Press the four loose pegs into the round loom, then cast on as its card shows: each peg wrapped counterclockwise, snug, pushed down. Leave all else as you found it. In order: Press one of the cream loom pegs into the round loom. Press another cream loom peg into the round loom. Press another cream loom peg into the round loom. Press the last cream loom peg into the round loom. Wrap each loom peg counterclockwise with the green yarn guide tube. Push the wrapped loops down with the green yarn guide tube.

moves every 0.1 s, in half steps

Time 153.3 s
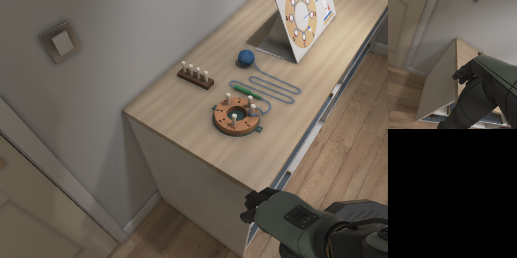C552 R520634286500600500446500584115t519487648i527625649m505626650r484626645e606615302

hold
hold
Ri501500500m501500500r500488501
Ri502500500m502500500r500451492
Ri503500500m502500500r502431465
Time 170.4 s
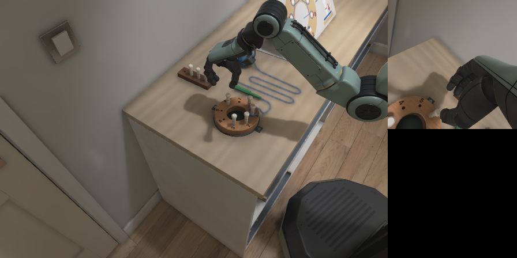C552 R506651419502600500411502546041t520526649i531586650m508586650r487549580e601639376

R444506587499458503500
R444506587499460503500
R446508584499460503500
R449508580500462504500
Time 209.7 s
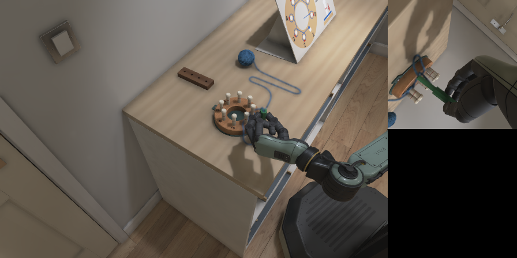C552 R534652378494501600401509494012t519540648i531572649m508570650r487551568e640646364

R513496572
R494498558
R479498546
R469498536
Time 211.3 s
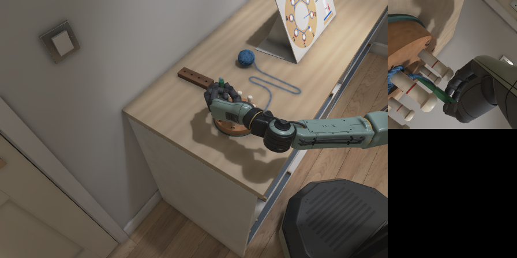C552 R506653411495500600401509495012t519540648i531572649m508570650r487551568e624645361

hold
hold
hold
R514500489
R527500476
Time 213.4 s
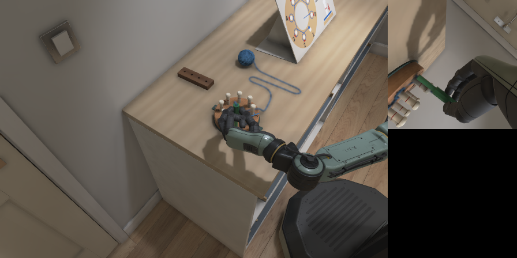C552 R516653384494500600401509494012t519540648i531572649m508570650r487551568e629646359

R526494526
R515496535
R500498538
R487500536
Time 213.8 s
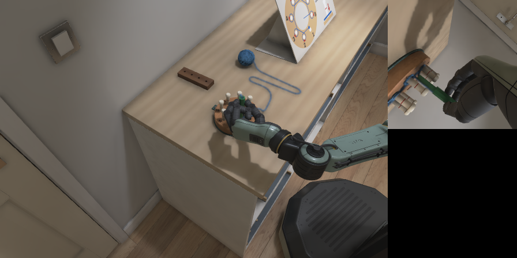C552 R519652391495500600401509495012t520540648i531572649m508570650r487551568e634646361

R477502531
R469506526
R468508525
R468508525
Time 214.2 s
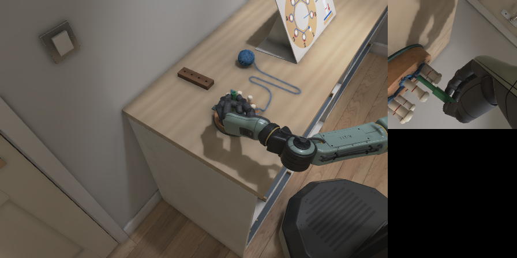C552 R513653397495500600401509495012t520540648i531572649m508570650r487551568e630646360

R466506521
R464502518
R462500503
R465500489
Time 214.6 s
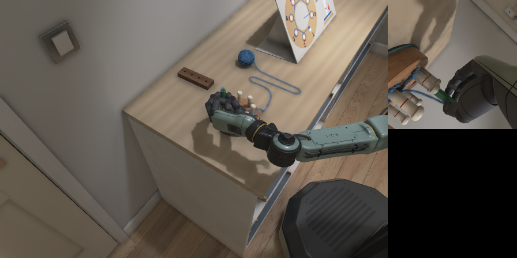C552 R505653400495500600401509495012t520540648i531572649m508570650r487551568e622645359

R472500475
R481500467
R498496463
R511494465
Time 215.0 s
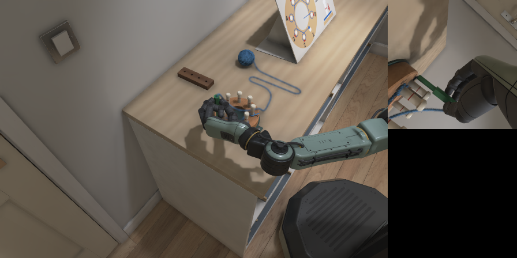C552 R501653394495500600401509495012t520540648i531572649m508570650r487551568e618645358

R525492472
R534492483
R538494500
R535496514
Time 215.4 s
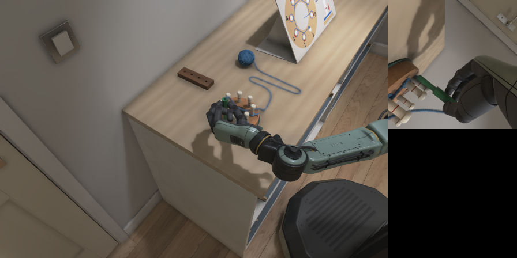C552 R508652390494500600401509494012t520540648i531572649m508570650r487551568e623645358

R528498525
R517500534
R507504541
R500506540
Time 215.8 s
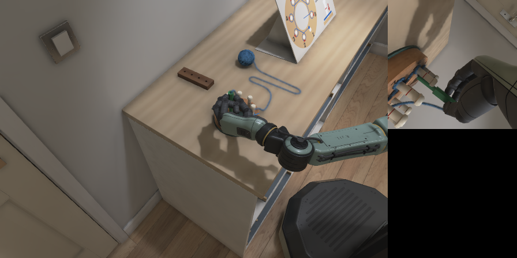C552 R512652397495500600401509495012t520540648i531572649m508570650r487551568e629646360

R497508540
R495508541
R492504540
R486502537
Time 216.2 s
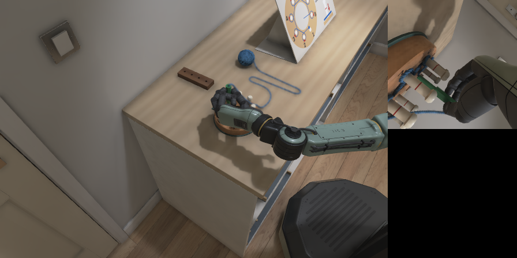C552 R511653406495500600401509495012t520540648i531572649m508570650r487551568e629646361

R476502529
R470500519
R479498508
hold
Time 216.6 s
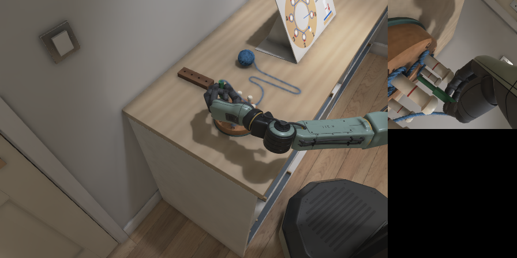C552 R505654411495500600401509495012t520540648i531572649m508570650r487551568e624645361

hold
hold
R500500500
R498500501
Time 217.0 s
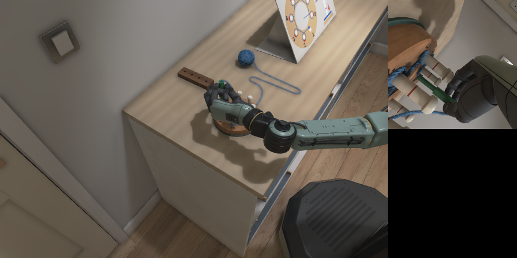C552 R506653411495500600401509495012t520540648i531572649m508570650r487551568e624645361

R489500498
R475500490
R470498479
R476496470
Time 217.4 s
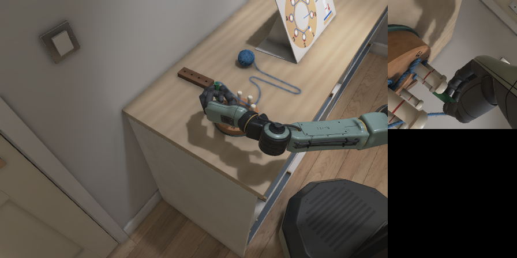C552 R501653408495500600401509495012t520540648i531572649m508570650r487551568e620645360

R490494466
R507492462
R520492468
R531494478
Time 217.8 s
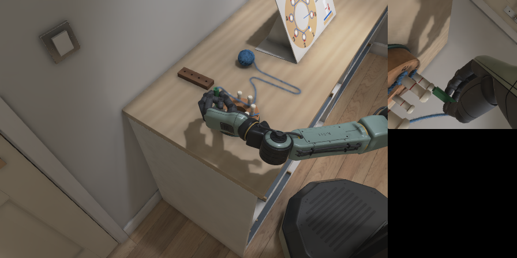C552 R502652401494500600401509494012t520540648i531572649m508570650r487551568e620645359

R536496494
R539498509
R534502521
R530506528
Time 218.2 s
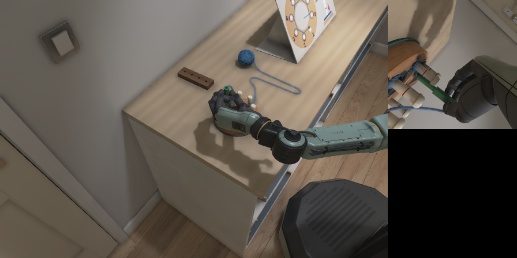C552 R510652402494500600401509494012t520540648i531572649m508570650r487551568e627646360

R526508531
R525508532
R523506533
R521504534
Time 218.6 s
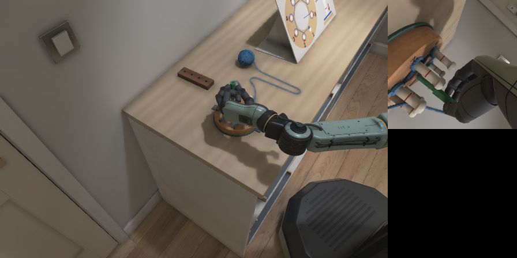C552 R515653409495500600401509494012t520540648i531572649m508570650r487551568e634646361

R511502536
R497502540
R481500533
R470500524
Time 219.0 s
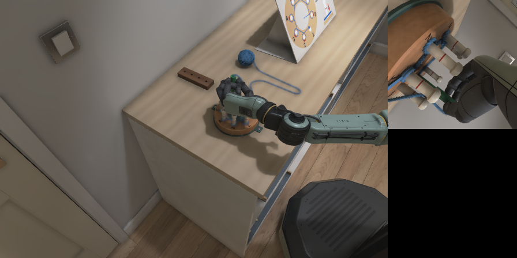C552 R515653417495500600401509495012t520540648i531572649m508570650r487551568e634646362

R465498508
R464494495
R468492480
R476494470
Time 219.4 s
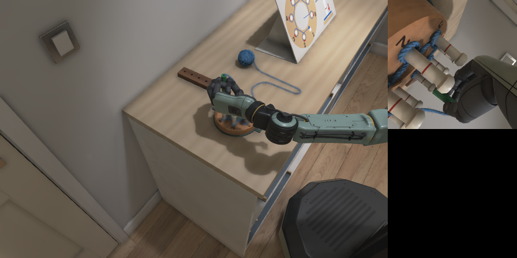C552 R507653416495500600401509495012t520540648i531572649m508570650r487551568e626646361

R491492463
R507494462
R521496470
R532498480
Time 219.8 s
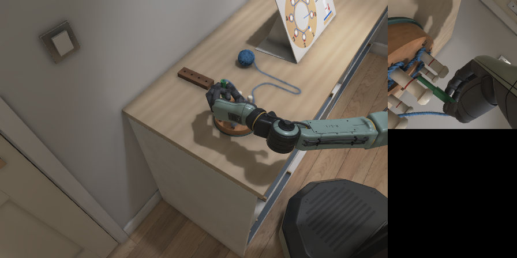C552 R508651408494500600401509494012t520540648i531572649m508570650r487551568e627646361

R539502490
R539504499
R541508505
R541510505
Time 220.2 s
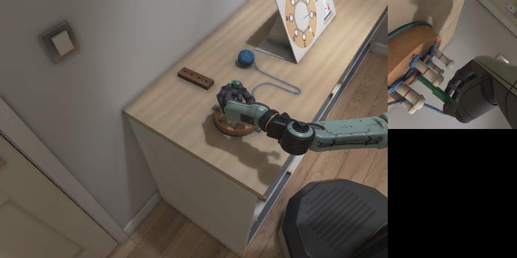C552 R517652408494500600401509494012t520540648i531572649m508570650r487551568e635646362

R540506508
R540504510
R533502519
R524500527
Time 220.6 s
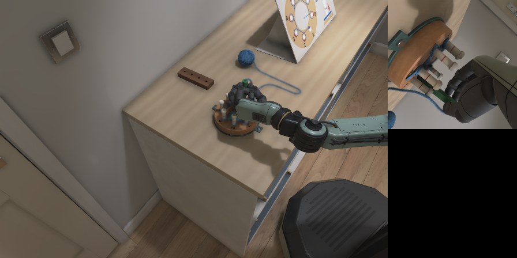C552 R525654410494500600401509494012t520540648i531572649m508570649r487551568e644646362

R511500536
R497502537
R483498532
R470496524
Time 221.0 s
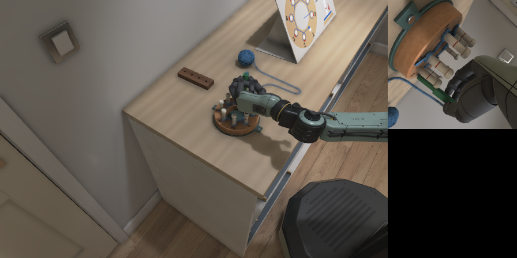C552 R525653418495500600401509495012t520540648i531572649m508570649r487551568e644646361

R463494509
R464492495
R468492480
R478494469
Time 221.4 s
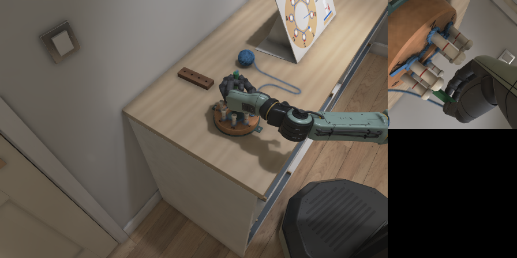C552 R517652417495500600401509495012t520540648i531572649m508570649r487551568e636646362

R492496465
R507498462
R519502467
R527506471
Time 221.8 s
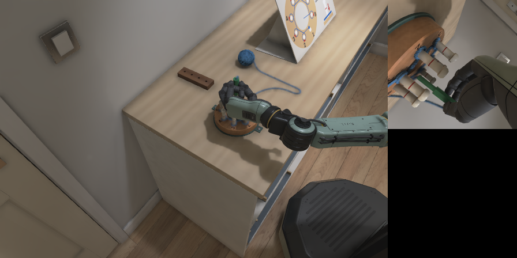C552 R518652409494500600401509494012t520540648i531572649m508570649r487551568e636646362

R523504481
hold
hold
hold
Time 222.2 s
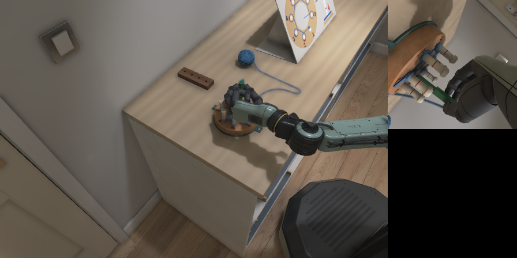C552 R521652407494500600401509494012t520540648i531572649m508570649r487551568e639646362

hold
hold
hold
hold
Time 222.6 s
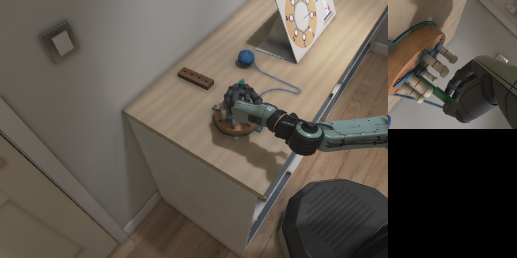C552 R521652407495500600401509495012t520540648i531572649m508570649r487551568e639646362

hold
hold
R514504489
R528506477
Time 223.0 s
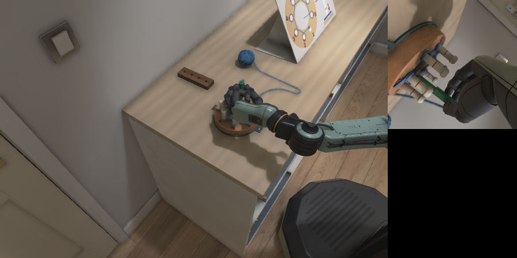C552 R522653406495500600401509495012t520540648i531572649m508570649r487551568e640646362

R534506476
R536502482
R537500495
R537502510
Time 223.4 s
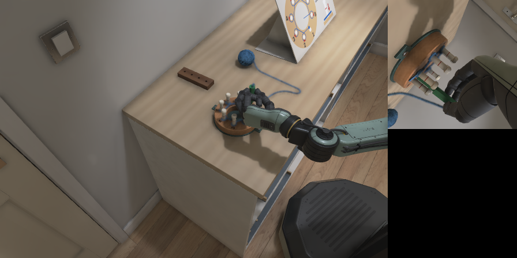C552 R530653402494500600401509494012t520540648i531572649m508570649r487551568e647645364

R531500523
R520500532
R505498537500502500500
R489496535
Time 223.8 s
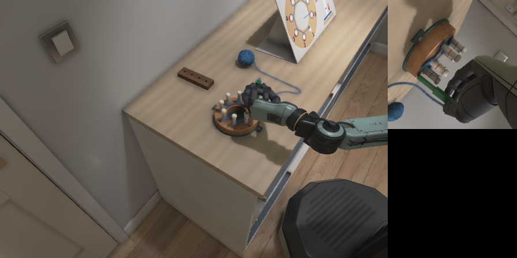C552 R534653409495500600401509495012t520540648i531572649m508570649r487551568e652645364

R477492527
R469492518
R464494504
R463496490
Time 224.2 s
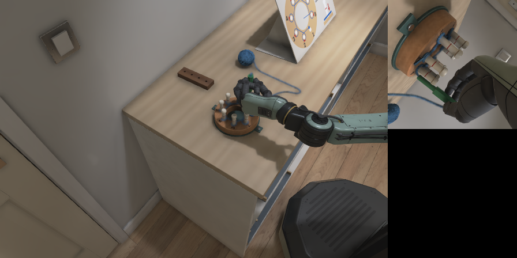C552 R528652413495500600401509495012t520540648i531572649m508570649r487551568e646645362

R471498476
R483498466
R500498462
R515500464
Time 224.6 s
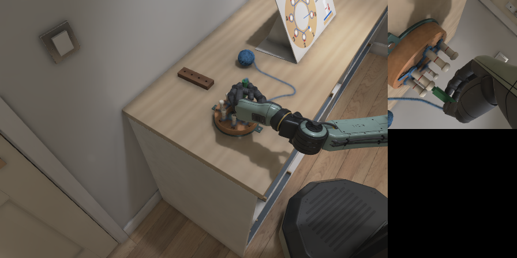C552 R524651406495500600401509495012t520540648i531572649m508570649r487551568e642646363

R526500474
R535500485
R544498491
R551498491
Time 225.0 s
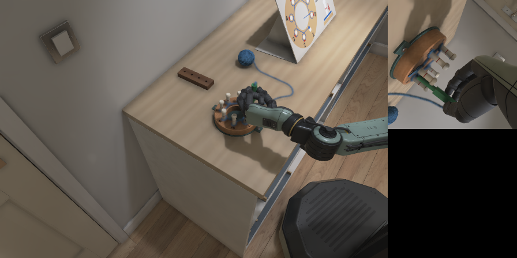C552 R532651402495501600401509495012t520540648i531572649m508570649r487551568e648645364

R558500480
R562504463
R562512452
R558518456497502499500
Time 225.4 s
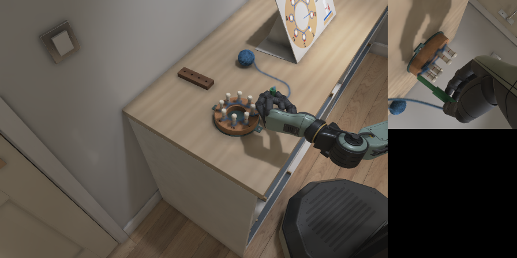C552 R545652395494501600401509494012t520540648i531572649m508570649r487551568e658643371

R539514499479508497500
R519506545462514496500
R505500563459516495500
R499500562462514496500
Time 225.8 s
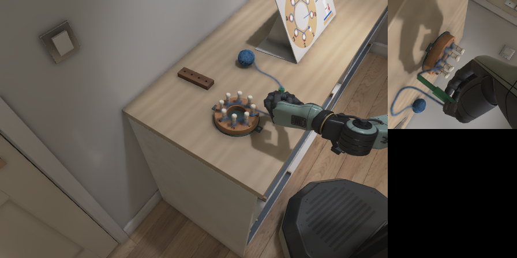C552 R551655401503523597401512500012t520540648i531572649m508570649r487551568e661642369

R497500559464514495500
R497500559465512496500
R498502560466512498500
R500504559466512498500
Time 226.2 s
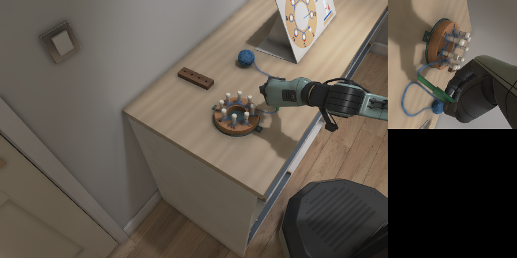C552 R551657413513548587401516506012t520540648i531572649m508570649r487551568e655644361

R499508558466510495500
R499510558466508495500
R498512556465506496500
R492512548465494494500
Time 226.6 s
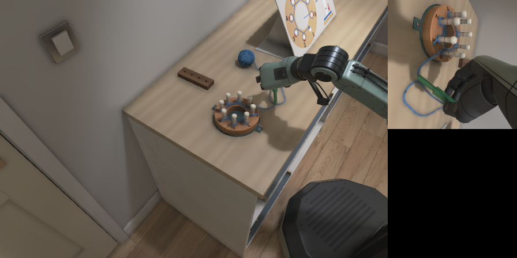C552 R551660425520568570403521507012t520540648i531572649m508570649r487551568e642646359

R483514537466480495500
R478514528466470495500
R474516526465466496500
R470518524465464496500
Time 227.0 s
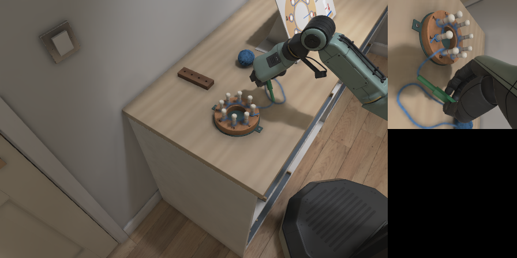C552 R546664432511584554405524482012t520540648i531572649m508570649r487551568e629646366

R471520521465464496500
R470520516465464496500
R469520515465464496500
R470520512465464496500
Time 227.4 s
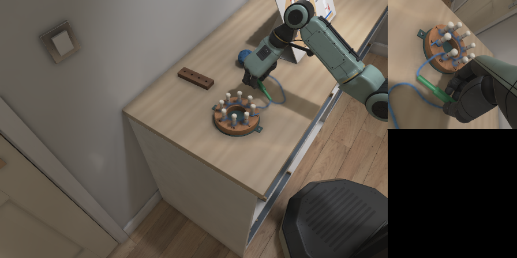C552 R539669435502595532415518450012t520540648i531572649m508570649r487551568e616643380

R470522509465464496500
R471520507465464496500
R473518503467466497500
R479520501475476497500
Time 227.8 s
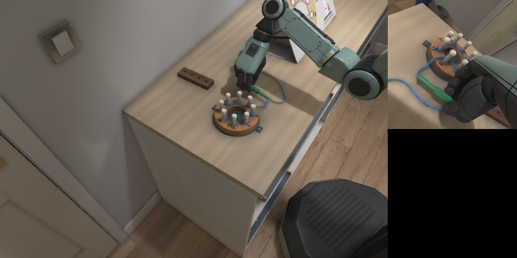C552 R532674435500600506433504426012t520540648i531572649m508570649r487551568e605636395

R490526499487488499500
R497522499496496500500
hold
R500500500500500500500
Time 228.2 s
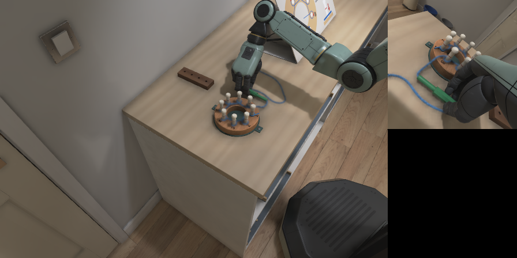C552 R531678435500600500437500422012t520540648i531572649m508570649r487551568e602633398

hold
Rm499491497
Rt501509498i499496499m500496499
Rt500499500i500501500m500500499
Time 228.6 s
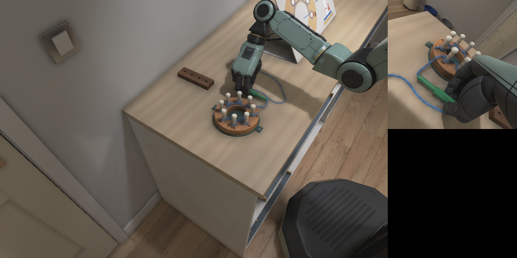C552 R531678435500600500437500422012t520540648i531572649m508571650r487551568e602633398

Rm500500499
Ri500501500m500501500
Rt500500499i500501500m500501500
Rt500499500i500502500m500502500
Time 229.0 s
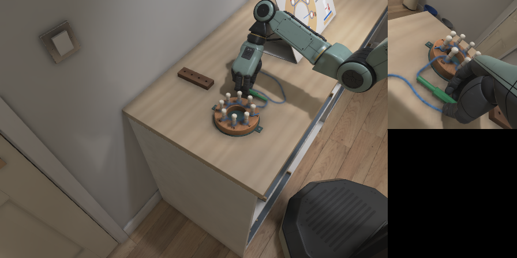C552 R531678435500600500437500422016t519538648i531574650m508572650r487551568e602633398

Rt500495500i500505500m500506500r500499501
Rt500493500i500506500m500508500r500498506
Rt500495500r500497508
Rr500498508
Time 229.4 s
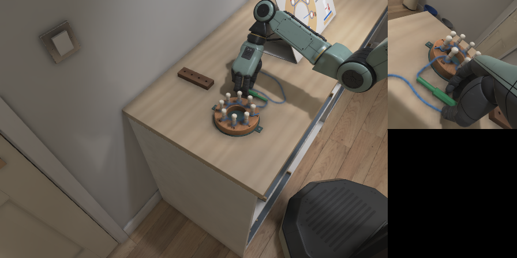C552 R531678435500600500437500422029t519532648i531580650m508580650r487549573e602633398

Rr500500506
hold
Rr500500502
hold
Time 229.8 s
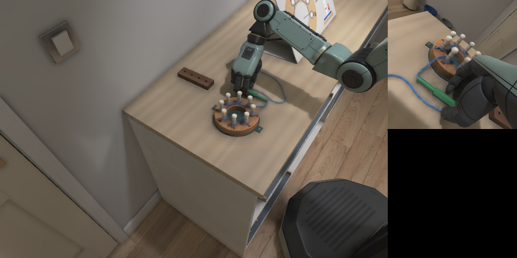C552 R531678435500600500437500422030t519531648i531580650m508581650r487548579e602633398

R500492500
R500480500
R500468500
R500460500
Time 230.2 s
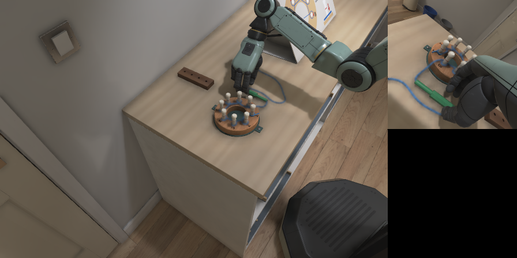C552 R531673435500600500437500422030t519531648i531580650m508581650r487548580e602633399

R500448500
R500438500
R497452499
hold
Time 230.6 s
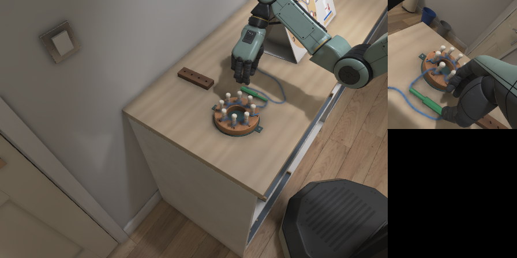C552 R531662435500600500437500422030t519531648i531580650m508581650r487548579e600632401

R500498500
hold
hold
R500494500500506500500
